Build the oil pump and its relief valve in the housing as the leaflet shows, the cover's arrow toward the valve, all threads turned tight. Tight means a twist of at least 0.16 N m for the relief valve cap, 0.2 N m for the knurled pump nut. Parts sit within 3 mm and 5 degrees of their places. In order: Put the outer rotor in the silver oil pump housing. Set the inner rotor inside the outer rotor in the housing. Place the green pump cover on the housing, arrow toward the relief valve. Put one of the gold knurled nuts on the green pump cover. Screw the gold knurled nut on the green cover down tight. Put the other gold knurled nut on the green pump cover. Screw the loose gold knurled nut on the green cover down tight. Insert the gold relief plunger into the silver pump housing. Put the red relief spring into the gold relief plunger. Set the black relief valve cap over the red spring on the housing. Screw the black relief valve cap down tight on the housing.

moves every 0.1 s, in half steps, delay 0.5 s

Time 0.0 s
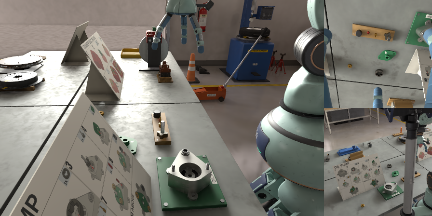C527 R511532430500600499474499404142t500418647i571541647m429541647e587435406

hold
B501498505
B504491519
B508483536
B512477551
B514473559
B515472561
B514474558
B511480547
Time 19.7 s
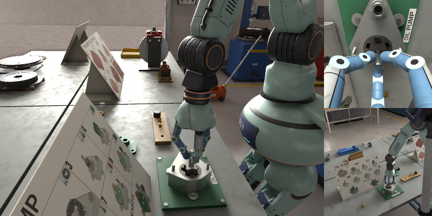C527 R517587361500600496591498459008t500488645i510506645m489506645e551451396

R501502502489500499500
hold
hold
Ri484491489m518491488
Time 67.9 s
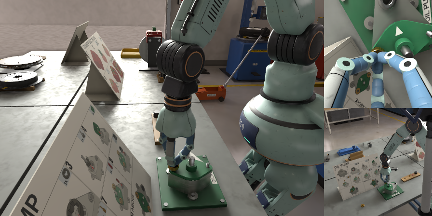C527 R506589360500600500548500413000t500493647i506503647m495503647e545457392

R501518502500612500500
R501518502500612500500
R501518502502614499500
R502518499500610497500
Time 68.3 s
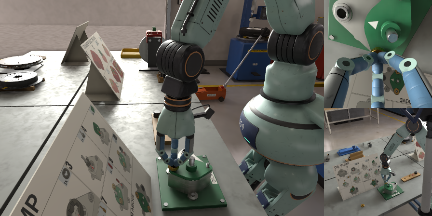C527 R506589360500600500469500405000t500493647i506503647m495503647e545457392

R502518499500610500500
R501518502500612500500
R501518502500604500500
R501518502502566499500
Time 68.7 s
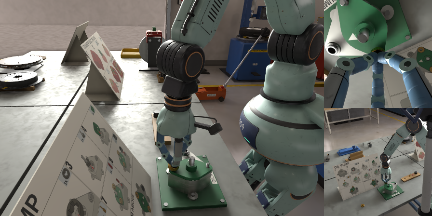C527 R506589360500600500413500450000t500493647i506502647m495503647e545457392

R501518502500526497500
hold
hold
R503508500i486495493
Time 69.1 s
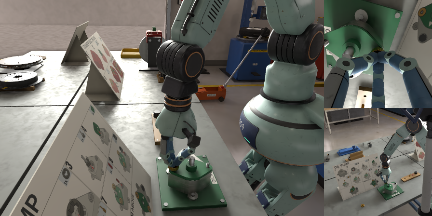C527 R506589360500600500407500537000t500493646i507502647m495504647e545457392

R503498500t500506497i490497495m507495495
R501496502t500491499i505505499m493503499
Rt500483500i514509500m485508500
Rt500484500i515510500m485509500
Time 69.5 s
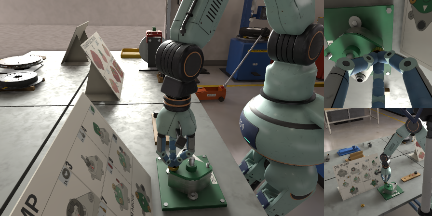C527 R506589360501600500412501547000t500493646i507501646m496504646e545457392

Ri511507501
Rt500497500
hold
R500508500
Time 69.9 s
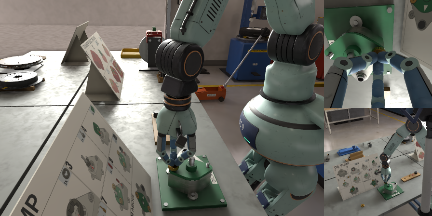C527 R506589360501600500412501547011t500484646i511506646m490506646e545456393

R500518500t500506500i495497500m505497500
R500522500t500505499i496497498m504498499
R500518500t500514494i482489490m517490491
R500512500t500504500i496498500m503498500
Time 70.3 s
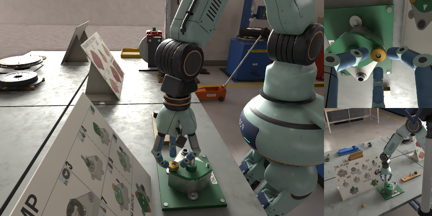C527 R506589360501600500412501547033t500475646i521512647m479513646e545456393

Rt500503499i496498499m503498499
Rt500516492i480489488m519489489
Rt500528483i466481473m533481474
Rt500530480i463479467m536480469
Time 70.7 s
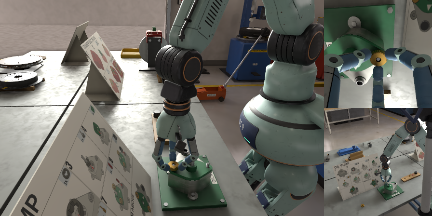C527 R506592360501600500412501547022t500481645i516509645m484510645e543458391

Rm535481470
R499500498500504500500
R499500498501520502500
R499500498501536502500
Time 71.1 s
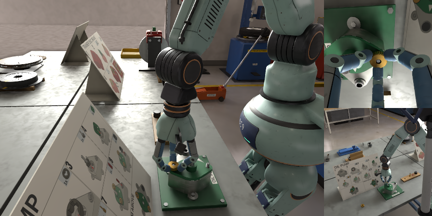C527 R506593360501600500412501547019t500483645i516509645m485508644e543459391

R499500498500544500500
R499500498500546500500
R497500500500546500500
R497500500500546500500
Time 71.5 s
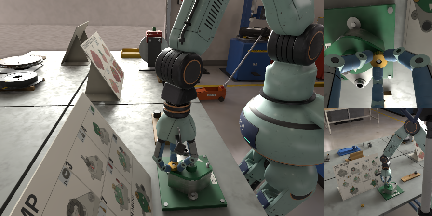C527 R506593360501600500415500553018t500483644i516509645m486508644e543459391

R497500500500546500500i460483467m532478471
R497500500500546500500
R500500500500544500500i461487469m531475471
R500500500500546500500i460489469m530473470
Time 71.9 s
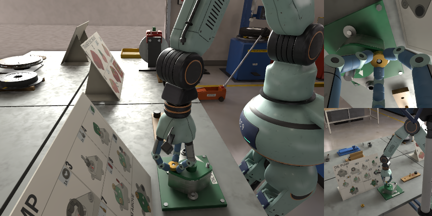C527 R507593360501600500434500575019t500483644i518507645m487510644e543459391

R500500503500546500500i460491469m528471471
R500498503500542500500t501527482i459493469m527469471
R500498503501526502500t501528482i458495470m525468471
Rt501528482i458496469m524467471
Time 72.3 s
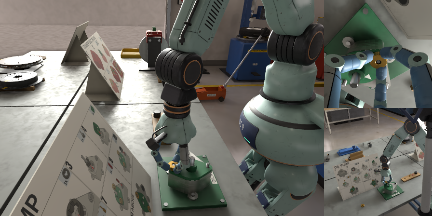C527 R506593359501600500463500593018t500484644i517502644m489514644e543459391

R500498503500502500500t501528482i458497470m524466471
Rt501528482i457498470m524465470
hold
R500500500500500500500t501528482i457499470m524464469
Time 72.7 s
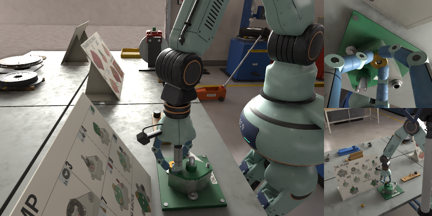C527 R506593359501600500494500600018t500484644i518499643m492515643e543459391

Rt501528482i456500469m523463469
Rt502527482i456500469m523462469
Rt502528482i456501469
Rt501524485i459497471m525466470
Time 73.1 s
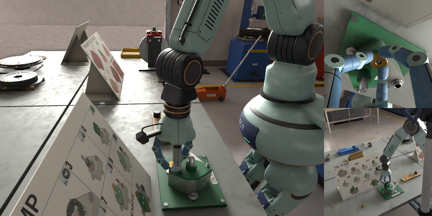C527 R506593359501600500495500600018t500484644i517500644m491515644e543459391

Rt501511495i480499491m511483491
Rt500499500i501500500m500501500
Rt500497500i502501500m498501500
Rt500496500i503502500m497501500
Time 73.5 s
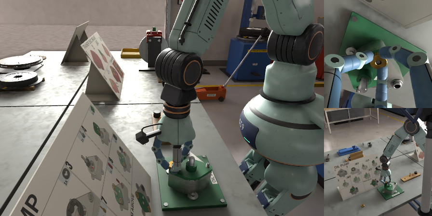C527 R506593359501600500494500600018t500484644i517501644m490514644e543459391

hold
Rt500499500m498500500
Rt500501500i500501500
hold
hold
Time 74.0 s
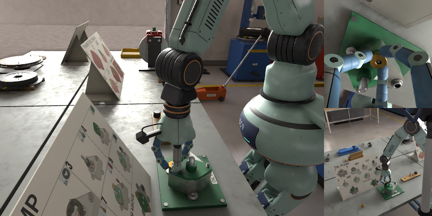C527 R506593359501600500495500600023t500481645i520501644m489516644e543459391

R501474502
R502450499500496500500t500495501i505505501m494502501
R508446484500470500500t500491501i506509501m490501501
R514454460500442500500t500491502i505510502m490500502
R526468430500420500500t500494501i503507501m492499501
R536484405500406500500t500497501i501505501
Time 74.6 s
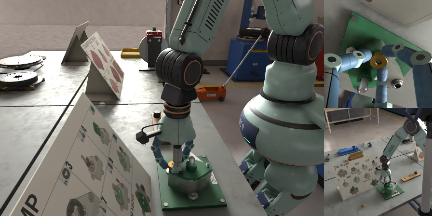C527 R506593359501600500495500600026t500480644i521503644m486516644e544457392

R544500391502402499500t500498500
R546510384500400500500
R547520383499402498500
R545526383499404498500
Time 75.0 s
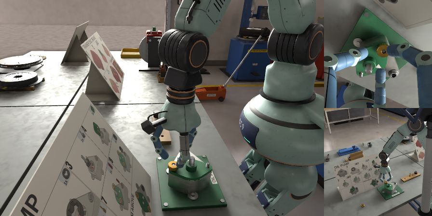C527 R508583356500600500473500596040t500472646i526511646m478517645e549453393

R546534384499402498500
R546540387497402500500
R540548399497406500500
R534554414497410500500
